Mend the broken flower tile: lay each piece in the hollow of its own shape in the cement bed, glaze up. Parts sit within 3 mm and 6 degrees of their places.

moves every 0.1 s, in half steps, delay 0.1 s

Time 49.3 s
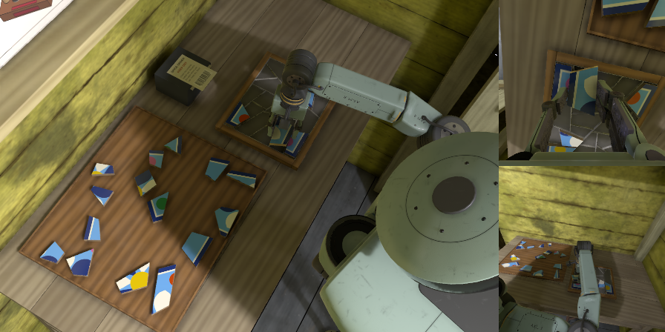C560 R554797453499600499405499530048e635751412

R559510552501508498500
R540514535
R526514521501502498500
R511512511
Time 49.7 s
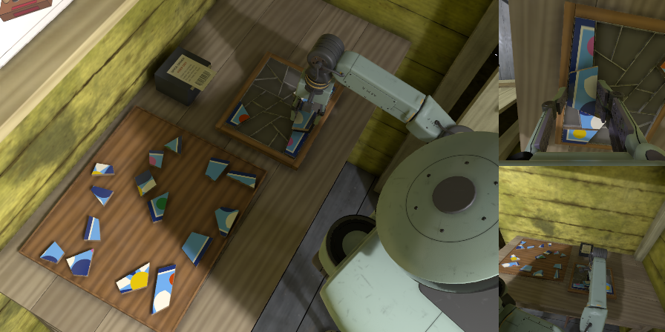C560 R566799463500600499406500534048e638753410

R503510503
R500508500
R500506500
hold
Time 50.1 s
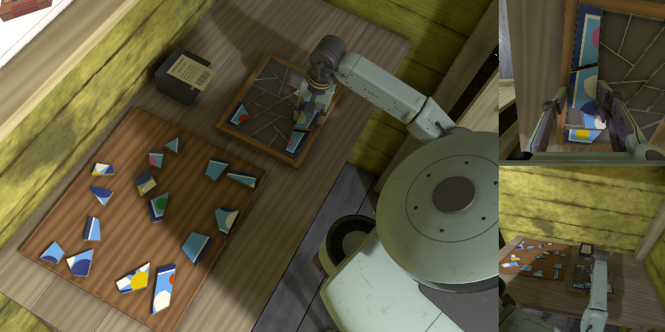C560 R567801463500600499406501535048e638754410

hold
hold
R498506499
R498514499
R499514502
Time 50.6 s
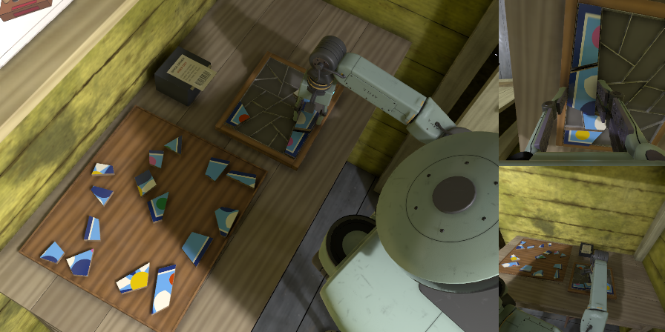C560 R567802463500600499406500535048e638755410

R500510500
R500508500
R500506500
hold
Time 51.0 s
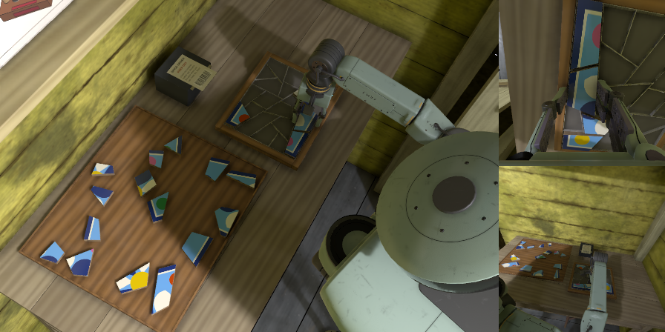C560 R567805464500600500406500535048e638756410

hold
R500500500500502500510
R500500500500502500504
R500500500500500500500
hold
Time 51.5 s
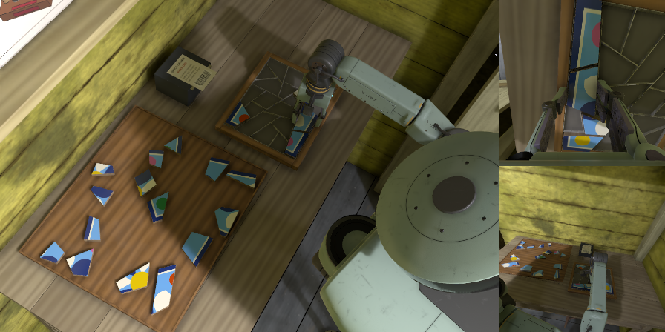C560 R567805464500600500406500535048e638756410

hold
hold
hold
hold
hold
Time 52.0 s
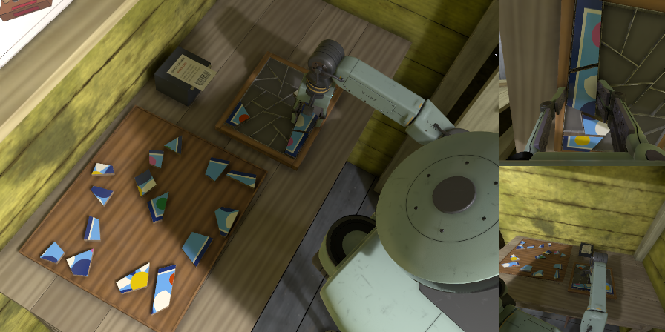C560 R567805464500600500406500535052e638756410

hold
R500492500
R499484497
R493478491500498500500
R485476479500494500514
R468474457500488500500
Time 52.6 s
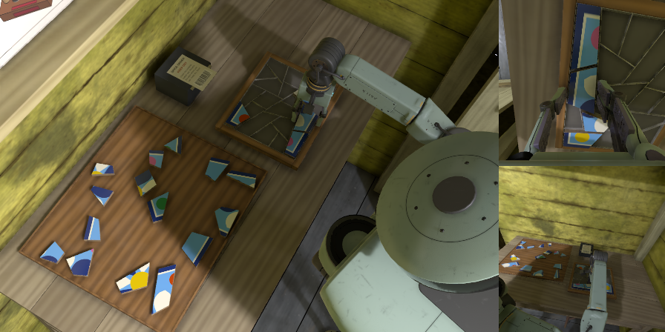C560 R566801462500600500406500534052e638754410

R450478432500484500500
R434484413500480500500
R425490398500476500500
R422496395500474500500
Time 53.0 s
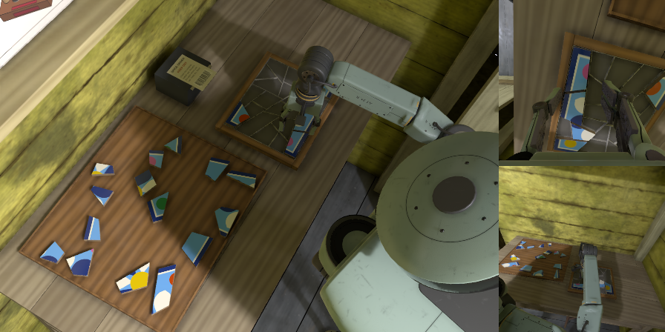C560 R554797447500600501402500521066e635750412

R420500394497474501500
R421500392497474501500
R421500392497474501500
R422500395497474501500
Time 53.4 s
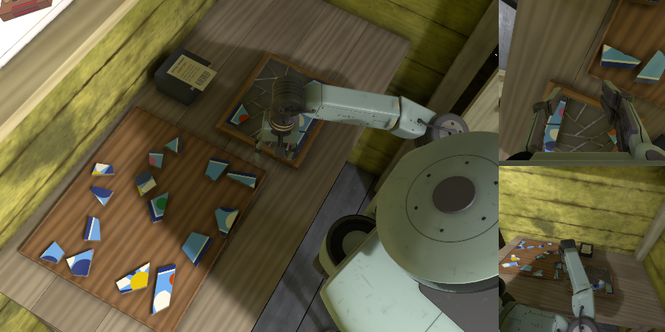C560 R538797424501600501400501502066e625747419

R420502394497474501500e414472543
R423508398499476502500
R428512406499478502500
R446514426497482501500
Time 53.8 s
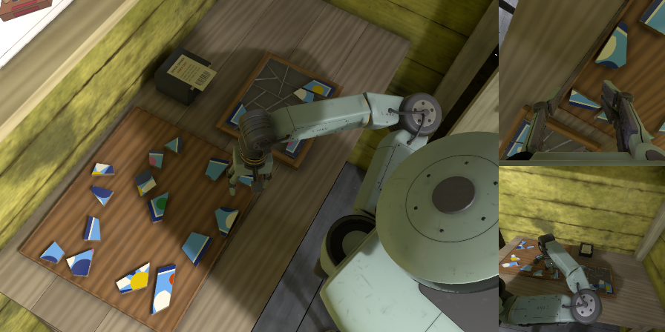C560 R521798402500600501401500484066e605741428

R461516447497486501500
R477518471
R485518483499496502500
R492516493
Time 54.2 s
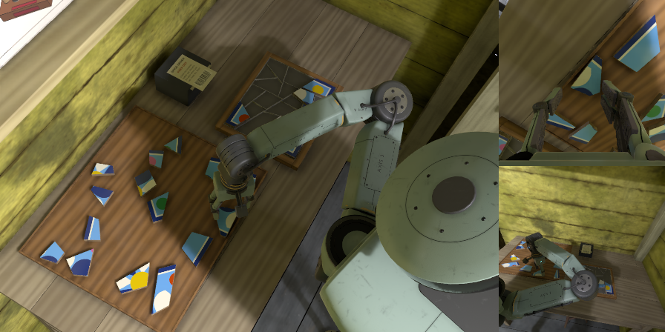C560 R514801392500600500403500476066e595741431

R499510497
R500506500
R500504500
hold
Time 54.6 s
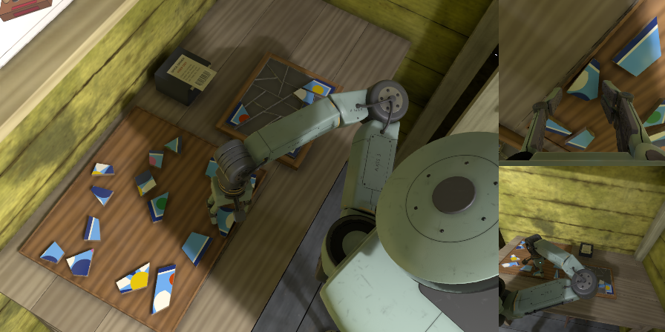C560 R513803391500600500403500475066e595742431

R500502500
hold
hold
R500508500
R500514500
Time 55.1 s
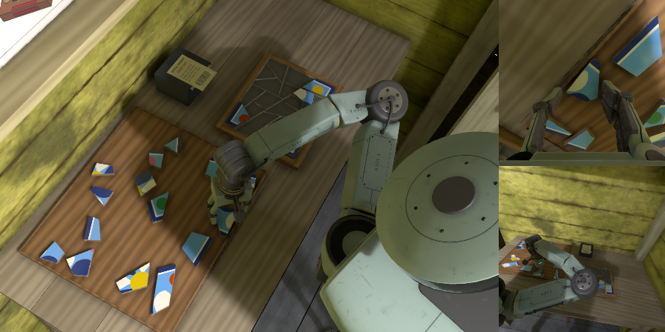C560 R513804391500600500403500475066e595742431

R500514500
R500510500
R500508500
R500506500
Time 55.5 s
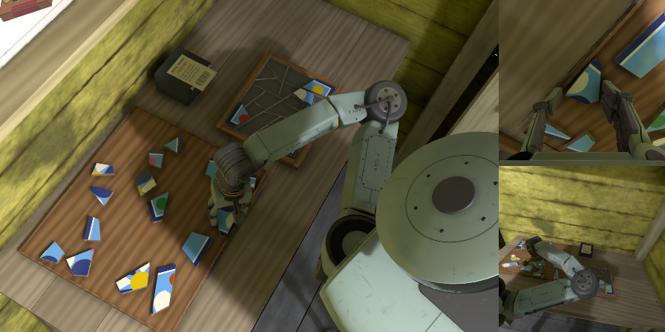C560 R513807391500600500403500475066e594743432

hold
hold
R500500500500500500487
hold
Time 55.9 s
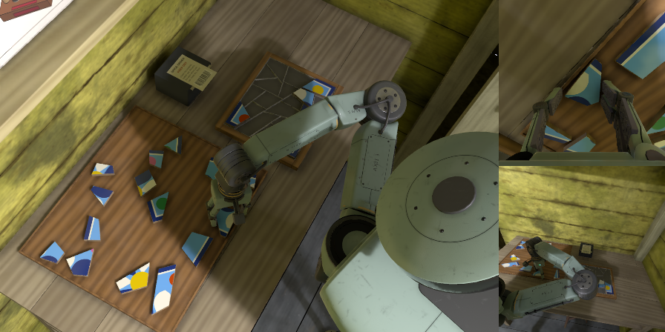C560 R513807391500600500403500475066e594743432

hold
hold
hold
hold
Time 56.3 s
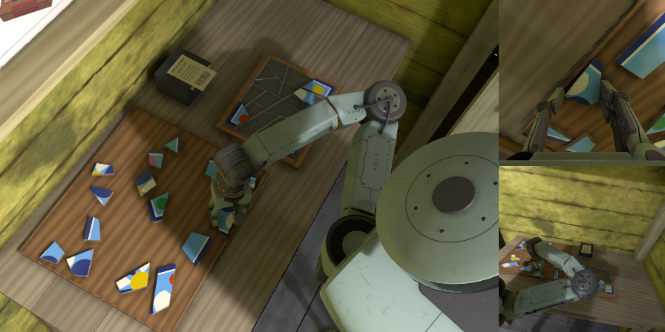C560 R513807391500600500403500475059e594743432

hold
hold
R500492500
R501484503
R503474510500504500500
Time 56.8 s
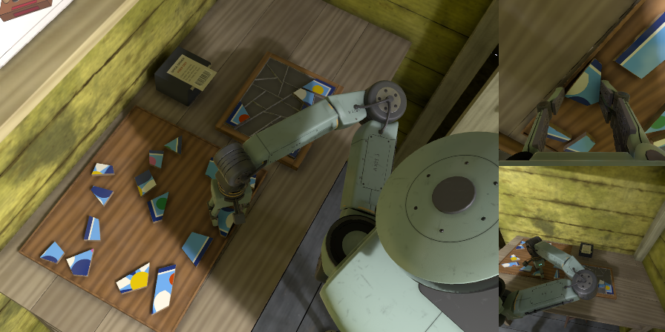C560 R513806391500600500403500475059e595743431

R506468522500510500500
R515466549500524500500
R524470579500538500500
R532478603500550500500
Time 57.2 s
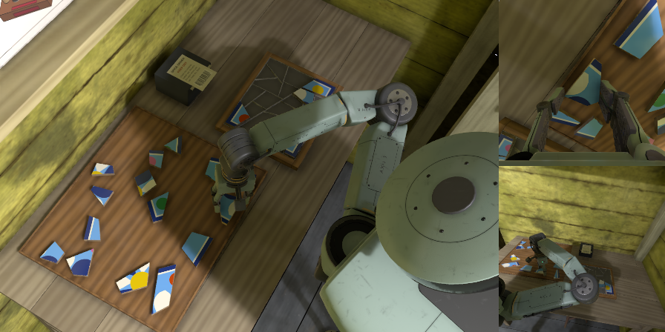C560 R516799401499600500400499492059e603741428

R538486619501556498500e563492472
R542492627501560498500
R540496626501560498500
R537498627503560499500
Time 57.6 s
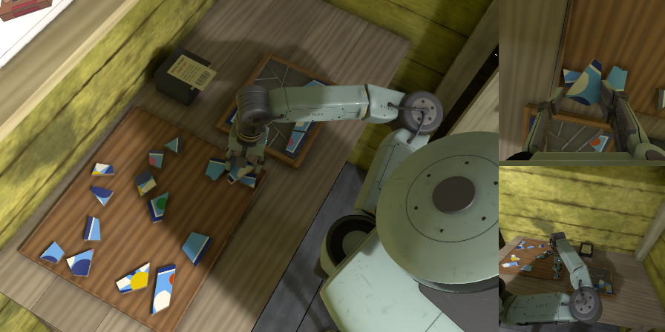C560 R525797427500600499406500534059e615741423

R539500628503560499500
R541500629502560501500
R540500626502560501500
R538500630503562499500
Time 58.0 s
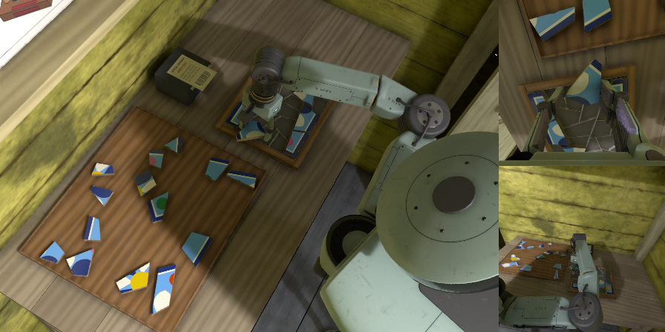C560 R533797455500600499430501571059e617741422

R537502627503562499500
R538504625503560499500
R535506616503554499500
R526510590503542499500
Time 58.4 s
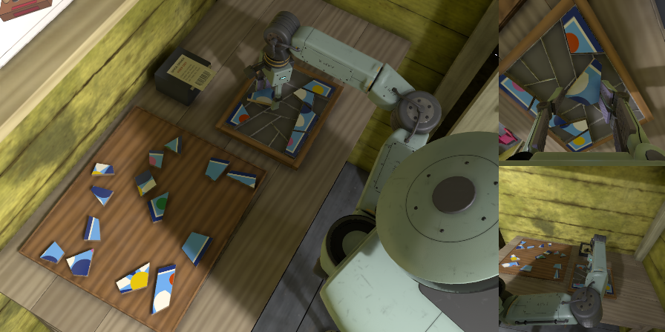C560 R541797481500600499467501594059e612742425

R518512568503532499500
R510514541503520499500
R504514523503510499500
R502512512502504501500
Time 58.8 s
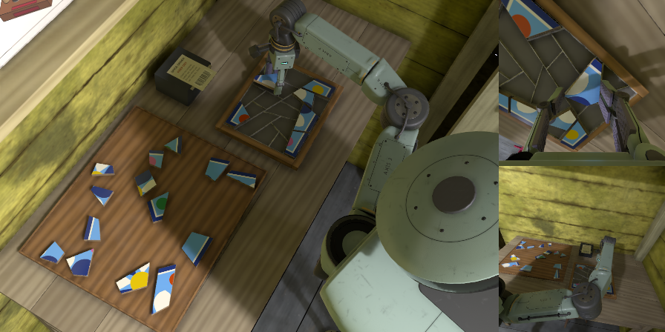C560 R544800491501600499483501599059e608744428

R500510506
R499508502
R498506499
hold
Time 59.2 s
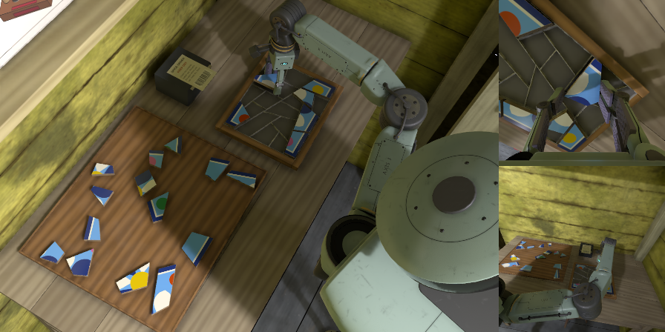C560 R544802492500600500484500599059e608745428

hold
hold
R500506500
R500512500
R501514498
